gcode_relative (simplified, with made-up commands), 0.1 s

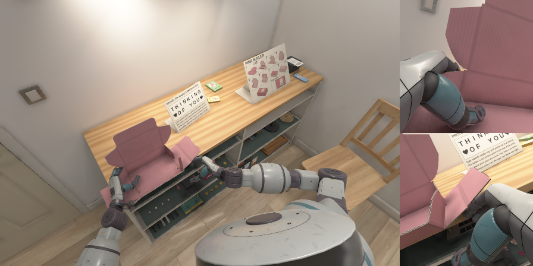R 647 -165 846, 42 67 -61, 86 -50 4, 79, tips 22 8 154, 29 107 155, 6 108 155. L 808 111 870, 46 -73 -52, -86 -22 -46, 56, tips 39 -26 152, 29 -102 154, 6 -103 154. Base. Camera 137 139 1839, 54 -38 -75, -59 -81 -1

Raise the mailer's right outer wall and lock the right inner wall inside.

T1 G91 G1 X1.6 Y5.7 Z11.6 A-3.3 B-1.9 C-0.7 S79.3
T1 M100 (index) 0.6 0.8 -1.1
T2 G91 G1 X0.0 Y0.0 Z0.0 A0.0 B0.0 C0.0 S71.2
